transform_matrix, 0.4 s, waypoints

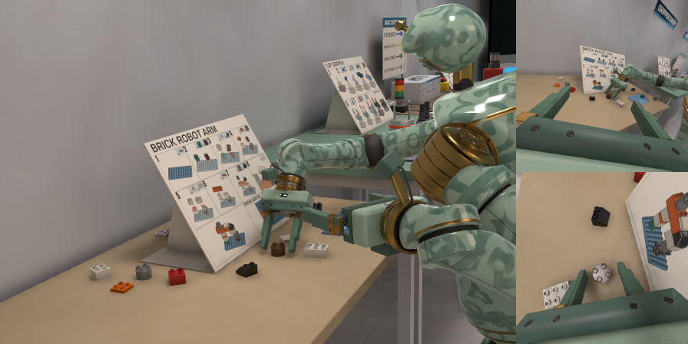R 526 113 781, -3 58 -81, 100 5 0, 54. L 268 391 972, 83 -56 -7, -56 -83 0, 110. Base. Camera -26 1174 1230, 47 -85 -23, -88 -48 -5
right matrix: -0.040 0.999 -0.030 0.526 0.812 0.050 0.582 0.113 0.583 -0.001 -0.813 0.781; gripper: 0.054
left matrix: 0.060 -0.557 0.829 0.268 -0.038 -0.831 -0.555 0.391 0.998 0.002 -0.071 0.972; gripper: 0.110
base: 0.000 0.000 0.000

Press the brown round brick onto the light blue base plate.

right matrix: -0.045 0.999 -0.024 0.527 0.809 0.050 0.586 0.114 0.586 0.006 -0.810 0.781; gripper: 0.029
left matrix: 0.059 -0.557 0.829 0.268 -0.038 -0.831 -0.555 0.391 0.998 0.002 -0.070 0.972
